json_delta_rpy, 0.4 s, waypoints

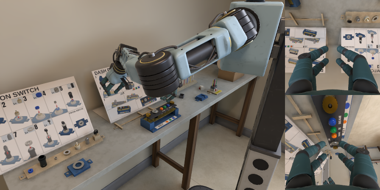R 400 -27 953, 20 59 -78, -94 35 3, 31, tips 19 -24 131, 19 23 131, -19 23 131, -19 -23 131. L 542 241 1071, 53 -14 -84, 26 97 0, 20, tips 19 18 131, 19 -18 131, -19 -18 131, -19 18 132. Base. Camera -14 891 1454, 46 -77 -44, -86 -51 1

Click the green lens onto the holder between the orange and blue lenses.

{"right": {"position": {"x": 47.6, "y": -59.3, "z": 71.4}, "rotation": {"roll": -3.4, "pitch": 0.6, "yaw": -19.9}, "grip": 0.54, "thumb": {"thumb_x": 0.0, "thumb_y": -13.9, "thumb_z": -0.3}, "index": {"index_x": 0.0, "index_y": 14.9, "index_z": -0.2}, "middle": {"middle_x": 0.0, "middle_y": 14.5, "middle_z": -0.3}, "ring": {"ring_x": 0.0, "ring_y": -14.6, "ring_z": -0.3}}, "left": {"position": {"x": 0.1, "y": 0.2, "z": -0.4}, "thumb": {"thumb_x": -0.6, "thumb_y": -0.1, "thumb_z": 0.5}, "index": {"index_x": 0.0, "index_y": 0.0, "index_z": -0.3}, "middle": {"middle_x": 0.0, "middle_y": -0.1, "middle_z": -0.1}, "ring": {"ring_x": 0.0, "ring_y": 0.1, "ring_z": 0.0}}, "base": {"forward": 0.0, "left": 0.2, "turn_left": 0.0}}
